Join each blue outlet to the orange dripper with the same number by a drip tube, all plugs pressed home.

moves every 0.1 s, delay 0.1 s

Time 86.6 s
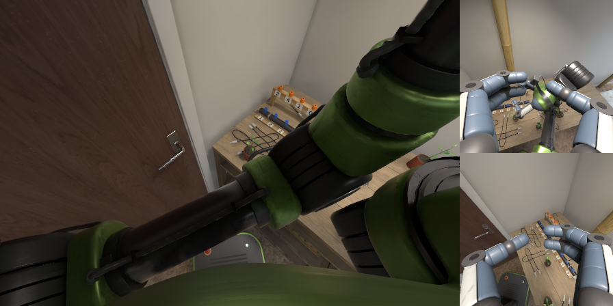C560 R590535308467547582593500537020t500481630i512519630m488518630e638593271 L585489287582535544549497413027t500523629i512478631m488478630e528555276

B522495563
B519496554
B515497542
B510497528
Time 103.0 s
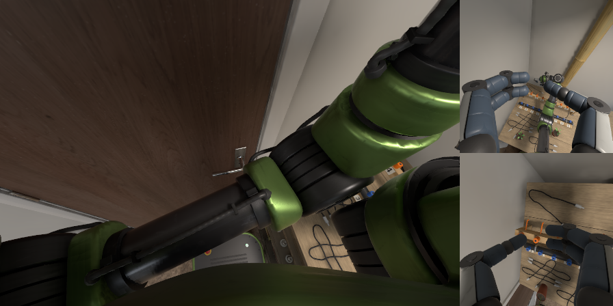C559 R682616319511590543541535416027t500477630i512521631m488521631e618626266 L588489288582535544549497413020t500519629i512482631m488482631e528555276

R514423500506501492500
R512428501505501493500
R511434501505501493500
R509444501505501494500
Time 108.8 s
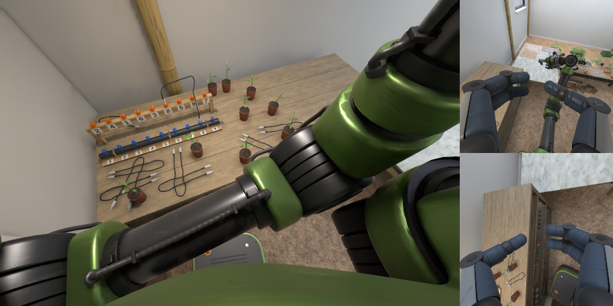C559 R692569321527580553546538420027t500477630i512521631m488521631e635600267 L588489287582535544549497413020t500519629i512482631m488482631e528555276

B503498425
B503498430
B503497435
B503498441
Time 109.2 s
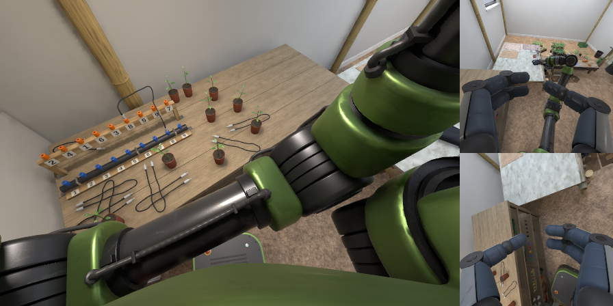C559 R692569321527580553546538420027t500477630i512521631m488521631e635600267 L588489288582535544549497413020t500519629i512482631m488482631e528555276

B503498448
B503499456
B502499464
B501499472
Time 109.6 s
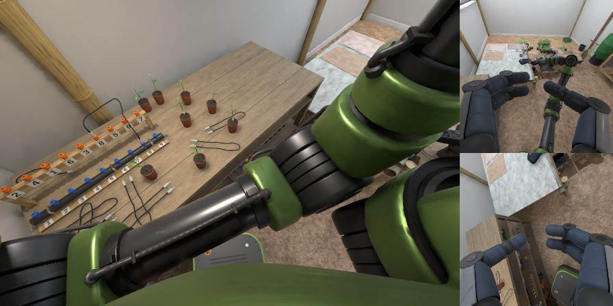C559 R692569321527580553546538420027t500477630i512521631m488521631e635600268 L588489288582535544549497413020t500519629i512482631m488482631e527555276

B501499481
B501500490
hold
hold
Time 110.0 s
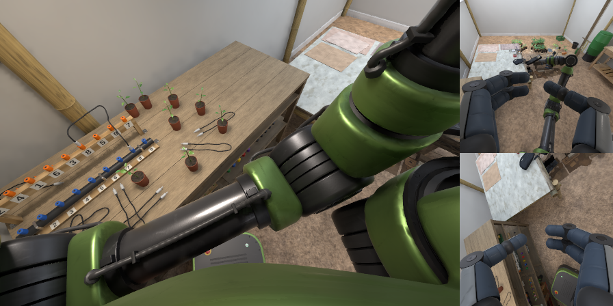C559 R692569321527580553546538420027t500477630i512521631m488521631e635600268 L588489288582535545549497413020t500519629i512482631m488482631e528555276

hold
hold
hold
hold
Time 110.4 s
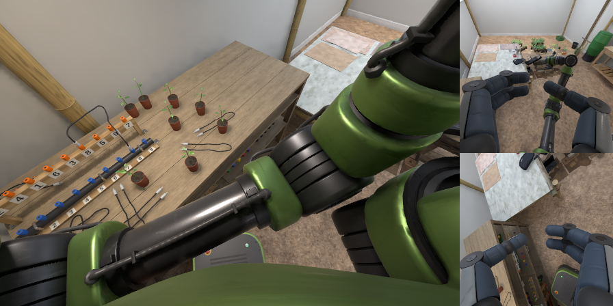C559 R692569321527580553546538420027t500477630i512521631m488521631e635600267 L588488288582535544549497413020t500519629i512482631m488482631e528555276

R499501498 L499502498
R498507499e500507500 L498507499e500508499
R498515499e500516500 L498515499e500516499
R499523499e500524500 L498524499e500524499
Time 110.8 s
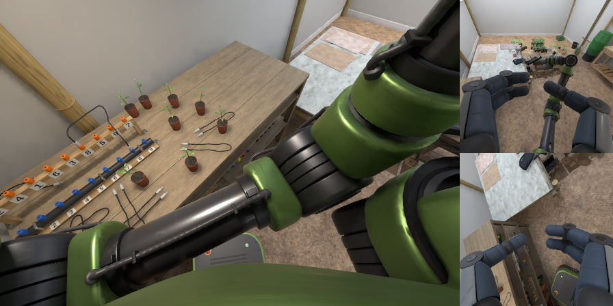C559 R692569321527580553546538420027t500477630i512521631m488521631e635601268 L588489288582535544549497413020t500519629i512482631m488482631e528556276

R499529499e499529500 L499530498e501531499
R499530499e499529500 L499530498e501531499
R499527498e499527500 L499527498e501528499
R499523498e500524500 L498524498e500525499
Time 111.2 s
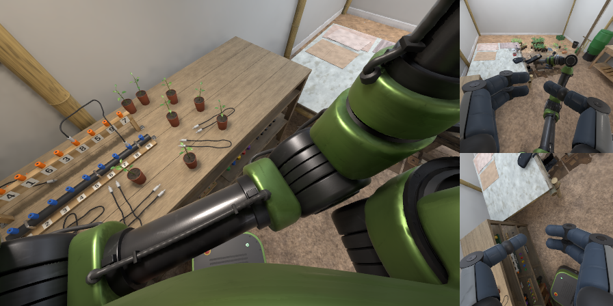C559 R692571321527580553546538420027t500477630i512521631m488521631e635602267 L588490288582535544549497413020t500519629i512482631m488482631e528557276

R498522498e500524500 L498524498e500525499
R498523499e500524500 L498524498e500525499
R499522499e501523500 L499523498e500524499
R499522499e501523500 L499523499e500523499
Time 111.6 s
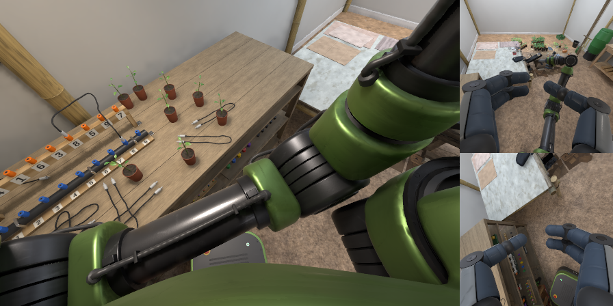C559 R692571321527580553546538420027t500477630i512521631m488521631e635602267 L588490288582535544549497413020t500519629i512482631m488482631e528557276

R499519498e502521500 L499520498e500521499
R499513498e502516500 L498514498e500515499
L498506498
hold
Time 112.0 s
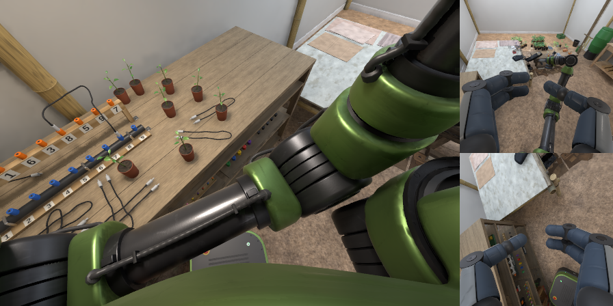C559 R692569321527580553546538420027t500477630i512521631m488521631e635601267 L588489288582535544549497413020t500519629i512482631m488482631e528556276

hold
hold
hold
R493501503501498499500 L495502510499497501500
R485502507501496498500 L490505524498494502500
